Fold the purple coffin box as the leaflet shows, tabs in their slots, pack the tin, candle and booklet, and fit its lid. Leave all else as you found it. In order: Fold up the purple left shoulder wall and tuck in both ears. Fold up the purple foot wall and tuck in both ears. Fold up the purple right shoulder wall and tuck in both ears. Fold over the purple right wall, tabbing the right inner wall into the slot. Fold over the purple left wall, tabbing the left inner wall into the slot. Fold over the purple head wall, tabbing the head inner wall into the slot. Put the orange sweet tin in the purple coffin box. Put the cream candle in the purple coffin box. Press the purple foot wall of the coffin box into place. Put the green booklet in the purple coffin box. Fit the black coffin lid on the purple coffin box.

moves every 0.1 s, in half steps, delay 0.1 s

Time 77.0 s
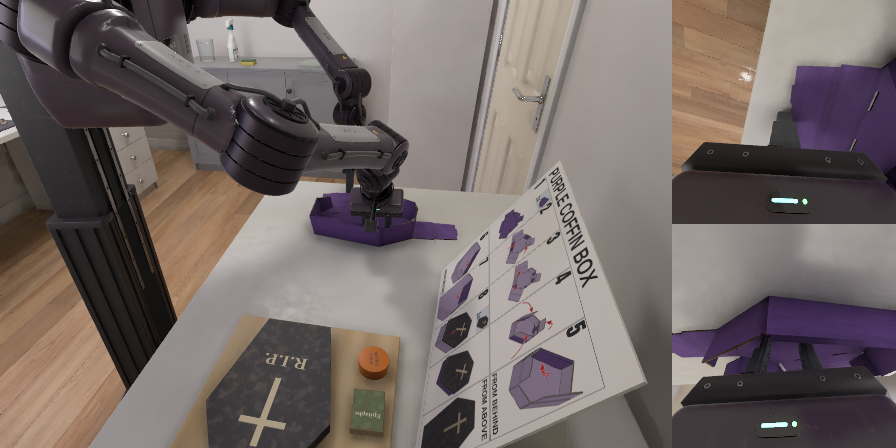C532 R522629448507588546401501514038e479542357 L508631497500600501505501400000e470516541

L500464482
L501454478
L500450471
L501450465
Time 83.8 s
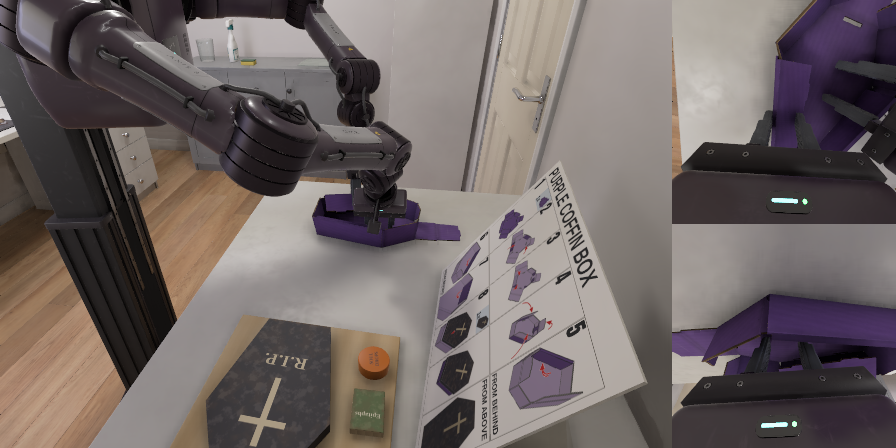C532 R524629448507588547401501514039e479542357 L510621466500600496504496400029e479516526

hold
L498500490501502498500
R496504500
hold
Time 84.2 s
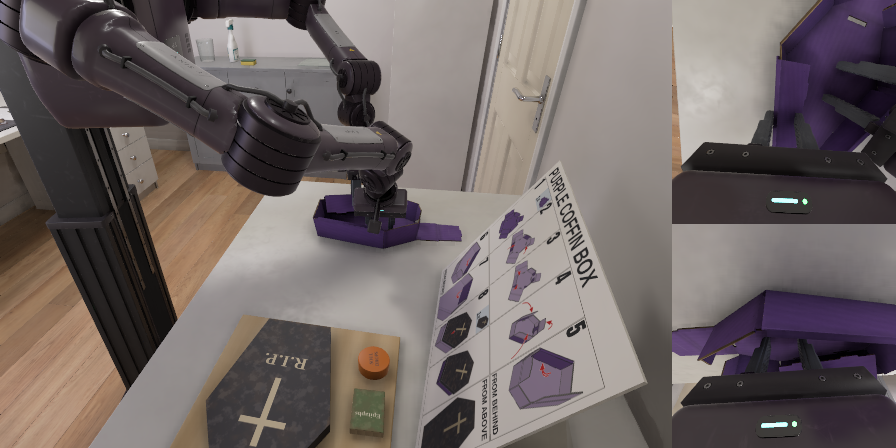C532 R524629448508588548401501514038e479542357 L510622465501600497504497400039e480516525

hold
hold
R496510500 L497484501
R496516500 L497468501
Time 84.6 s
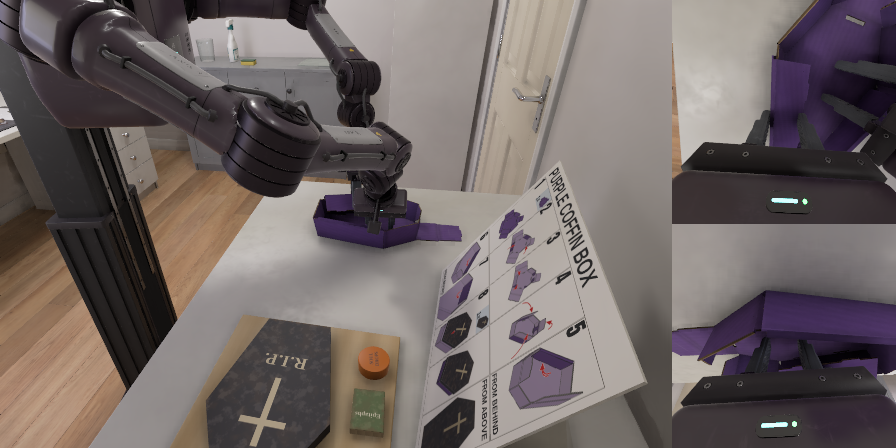C532 R524629448508588548401501514038e479542357 L510622465501600497504497400039e480516525

R496518500 L498454499
L496446498
L480450491502506501500
L460458481502514501493
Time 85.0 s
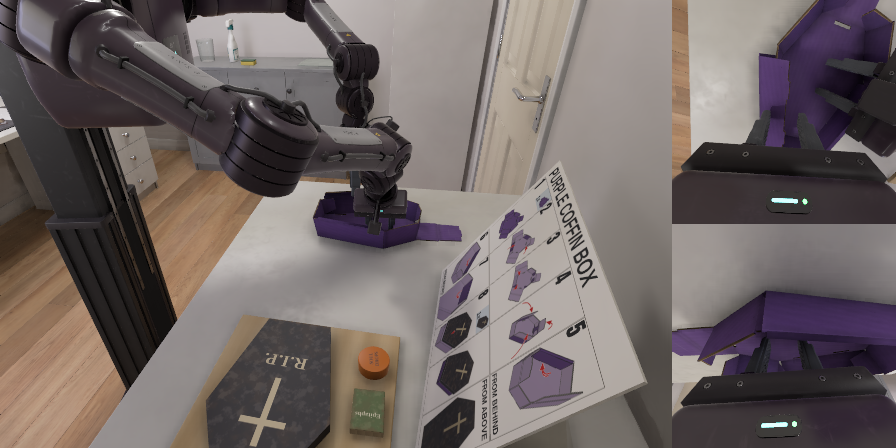C532 R524629448508587548401501514038e479542357 L509612465501600497504497400039e479512527

L435476469504520500500
L417498465504524500492e512494479
L412518476502520501500
L416528491502512501500
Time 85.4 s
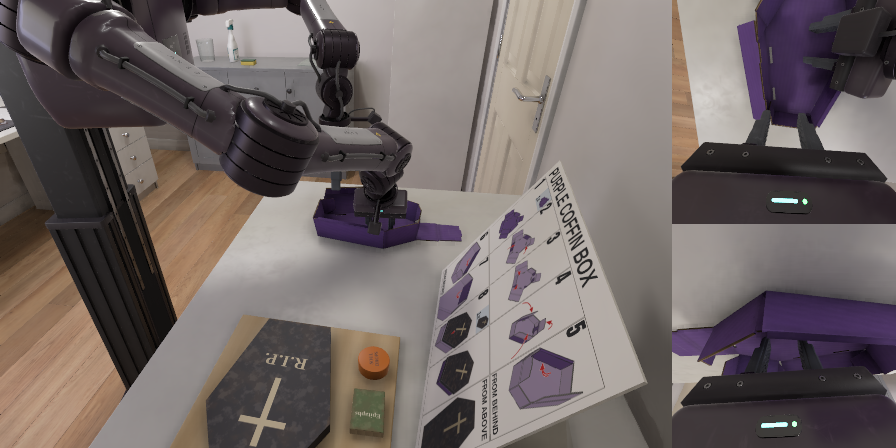C532 R524629448508587548401501514038e479542357 L494607458501600500487500401031e481509525

L433530501
L453524506500502500500
L475514506
hold
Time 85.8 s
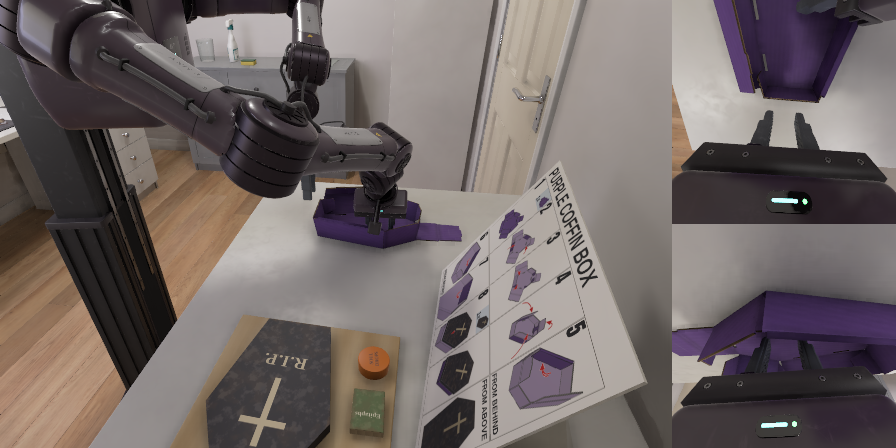C532 R524629448508587548401501514038e479542357 L480613459501600501483501401031e480513525

L500500500
hold
hold
hold
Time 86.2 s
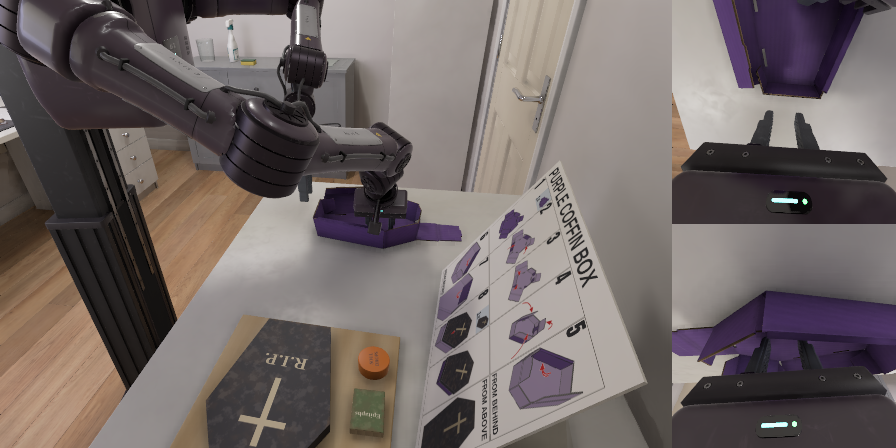C532 R524629448508587548401501514038e479542357 L480613458501600501484501401031e480513525

hold
hold
L500500504
hold
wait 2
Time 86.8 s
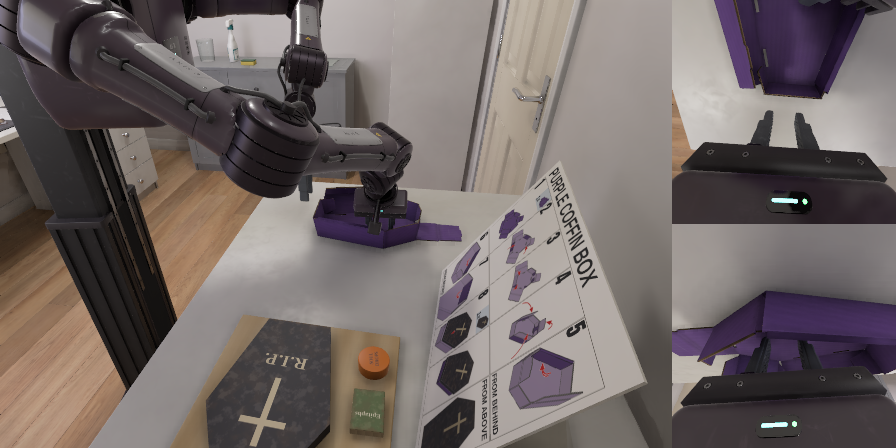C532 R524629448508587548401501514038e479542357 L480613459501600501484501401031e480513525

L517482515500496500510
L538464531500492500500
L561472549499486502500
L579490562499482502500
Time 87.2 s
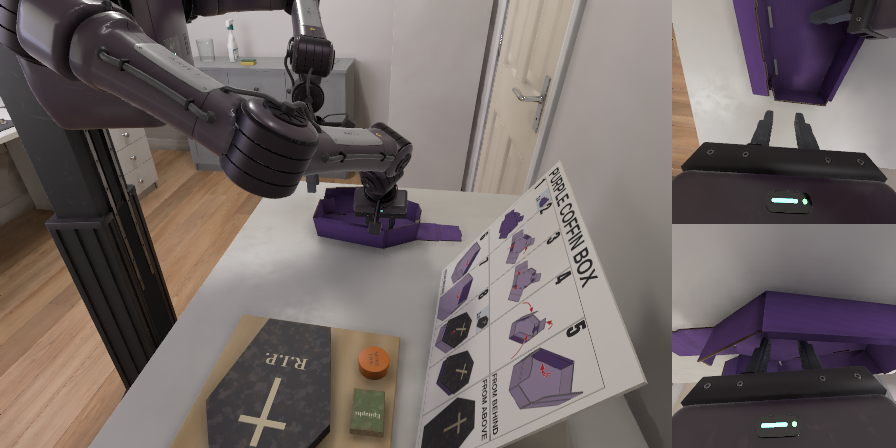C532 R524629448508587548401501514038e479542357 L486608463501600501488501401031e479510529

L587500568499482502500
L586504567498482499500e484490524
L567518556494486499500
L545534537487490500500
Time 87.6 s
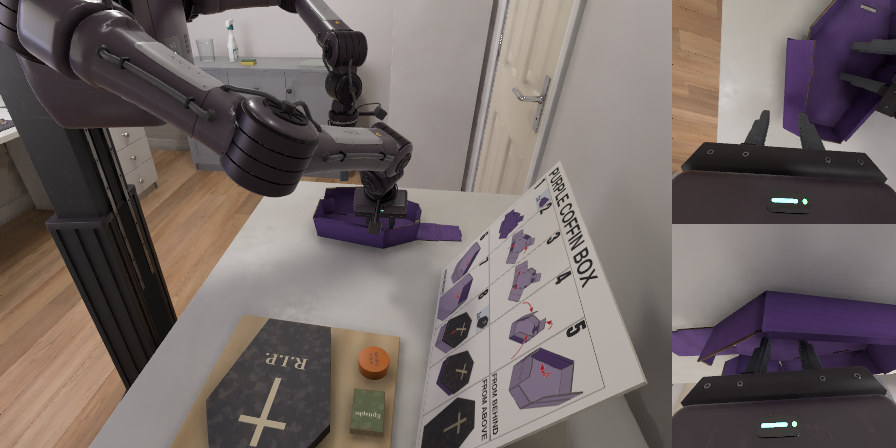C532 R524629448508587548401501514038e479542357 L507610479500600498503498400041e473508537

L521536512474494499500
L506528492460498496500
L501524485453500496500
L500522482451500497500
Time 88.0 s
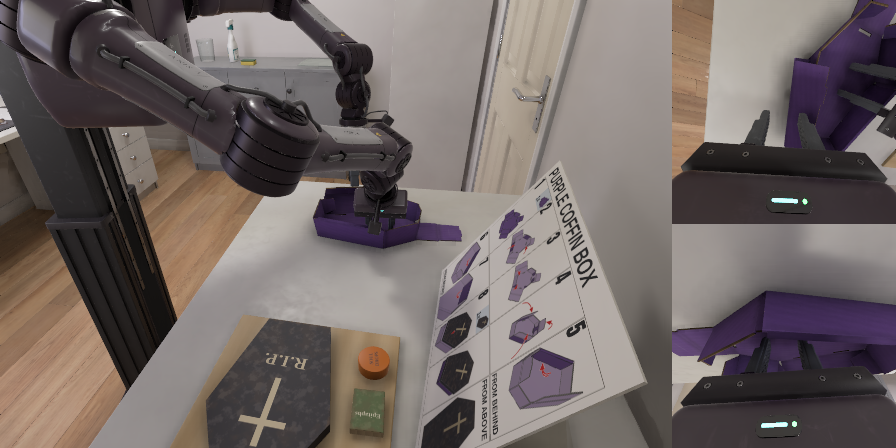C532 R524629448508587548401501514038e479542357 L510616479501597476505476403041e467513544

L500520480449500496500
L500518480453500496486
L500512476470500497500
L499506469
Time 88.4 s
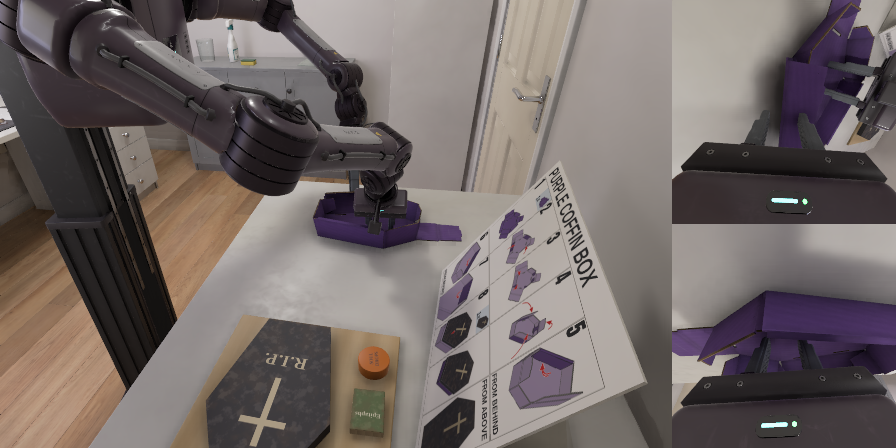C532 R524629448508587548401501514038e479542357 L510621475503582443504443418041e457521551

L499502469
L499502473
L500502478504500500500
L500500478508500502500
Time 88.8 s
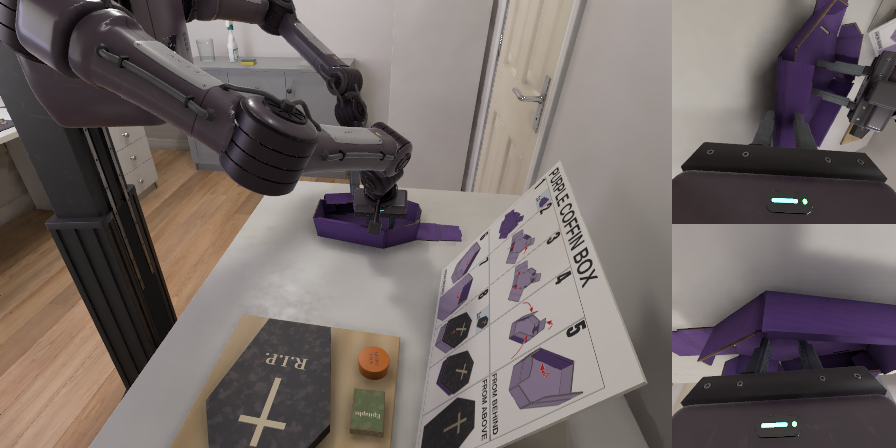C532 R524629448508587548401501514038e479542357 L510620469503582443504443418027e459522550

L500498478513500502500
L500500482513500502500
L500500487508500502500e521490483
L499500493e511492492
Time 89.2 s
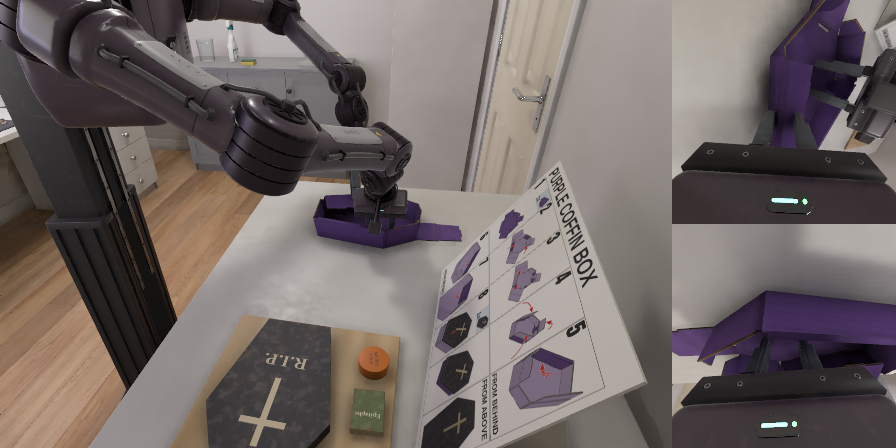C532 R524629448508587548401501514038e479542357 L510620466503587450505450414027e463521547

hold
hold
L498502490515500501500
L500504487532500502500
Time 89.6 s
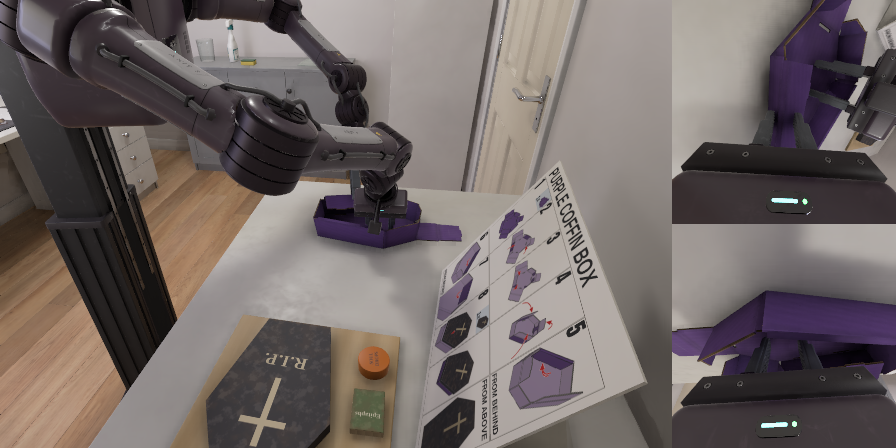C532 R524629448508587548401501514038e479542357 L510620466503588452505452413027e463520546

L498506486542502504500
L498508490549502503500
L499510493549500503500
L498516495545500503500
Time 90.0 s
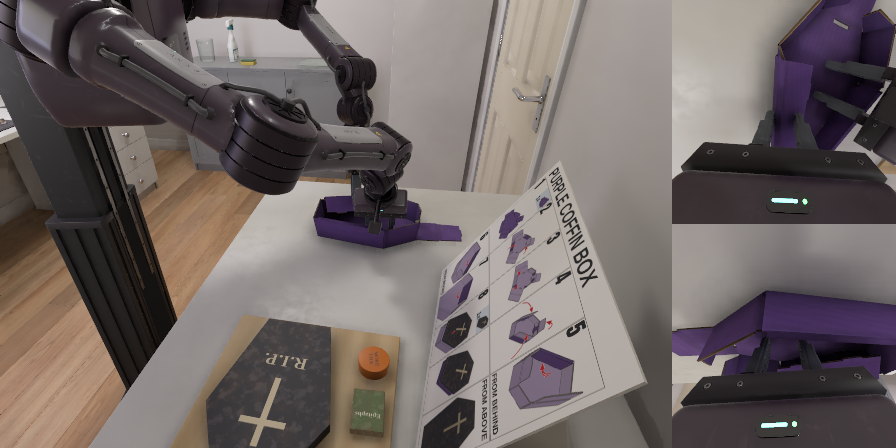C532 R524629448508587548401501514038e479542357 L510620465501599488505488401028e477517530

L498524495528500502500
L498532495
R495518502 L498534495
hold
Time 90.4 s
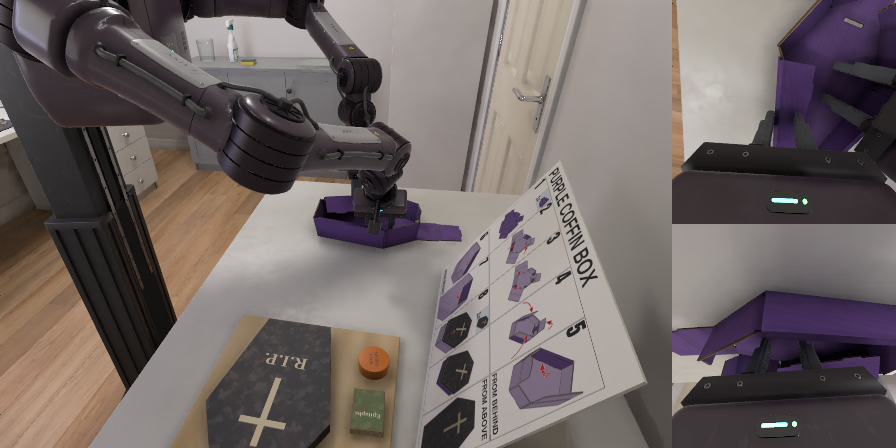C532 R524629448508587548401502514038e479542358 L510620465500600500505500400027e481516522

hold
hold
hold
hold
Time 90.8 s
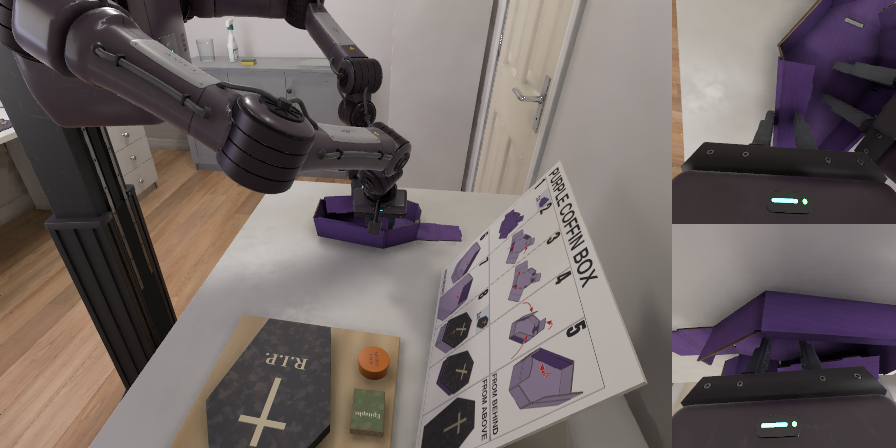C532 R524629448508587548401502514038e479542358 L510620465500600500505500400028e481516522

hold
hold
hold
hold
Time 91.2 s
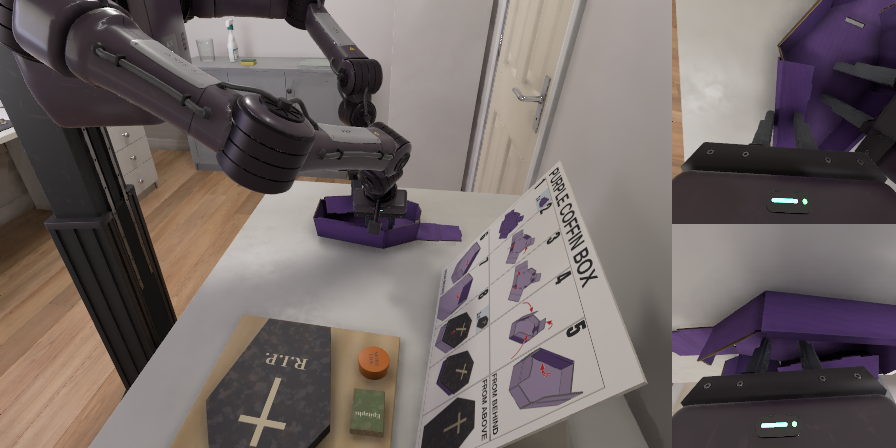C532 R524629448508587548401501514038e479542358 L511620465500600500505500400028e481516522

hold
hold
L497530492
hold
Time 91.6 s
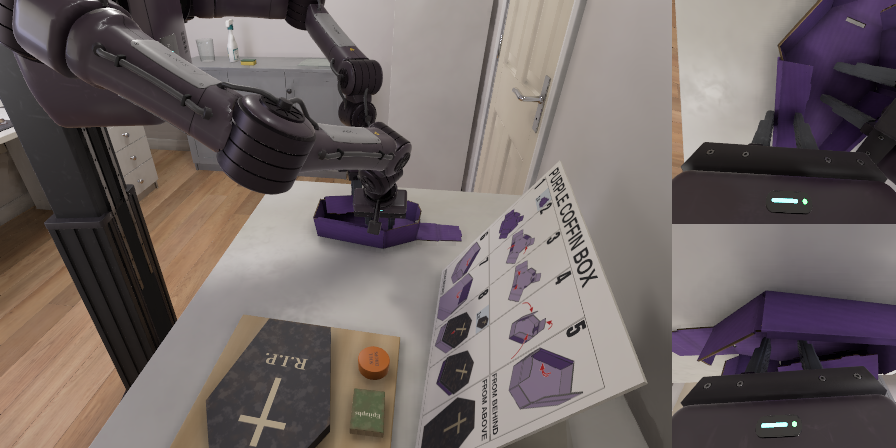C532 R524629448508587548401501514038e479542358 L511621465500600500505500400029e481517522

hold
hold
hold
hold
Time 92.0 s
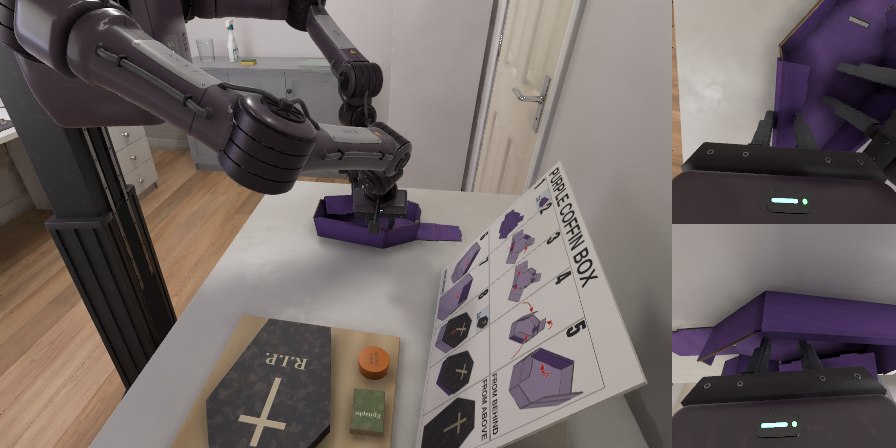C532 R524629448508587548401501514038e479542357 L511623465500600500505500400029e481517522

hold
hold
hold
hold
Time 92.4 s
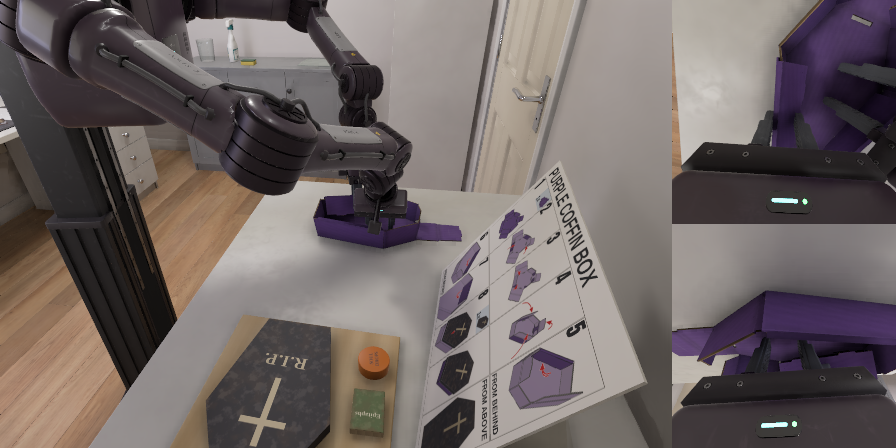C532 R524629448508587548401501514038e479542357 L511623465500600501505501400029e481518521

L496514489
L496516489
L496518489
L496520489
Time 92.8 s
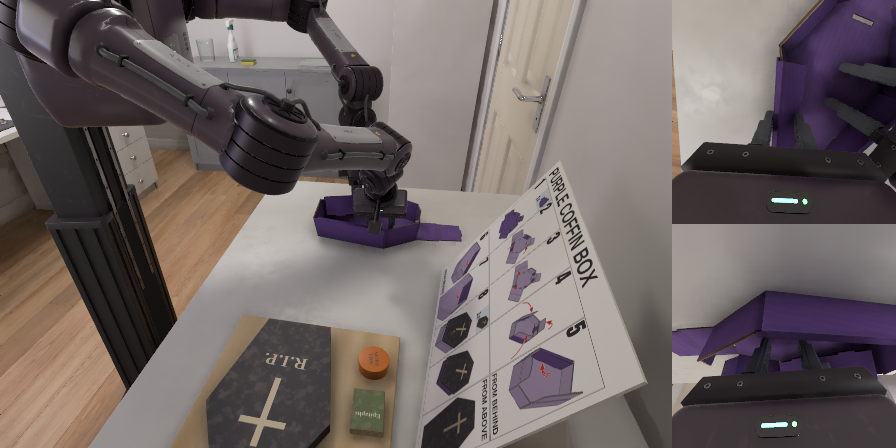C532 R524629448508588548401501514038e479542357 L511624465500600501505501400029e481518521

L496520489
L496518489
hold
hold
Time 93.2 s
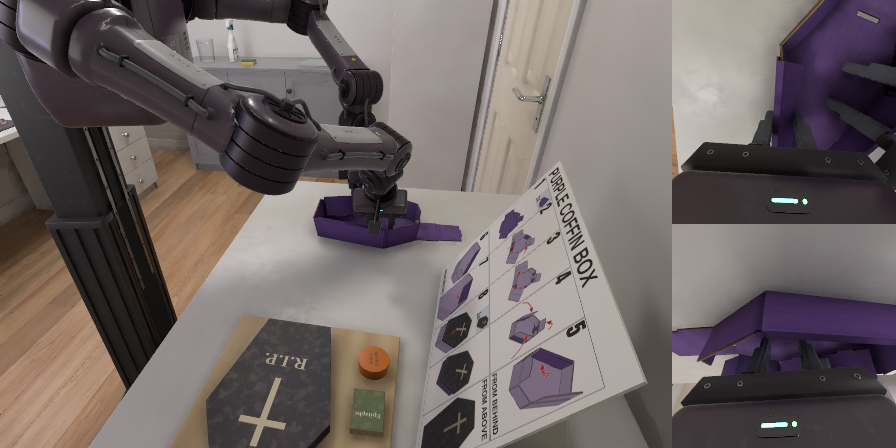C532 R524629448508587548401501514038e479542357 L511626465500600501505501400029e481519521

hold
L498512495498500499490
L498514499497500501490
L496512503499500502490
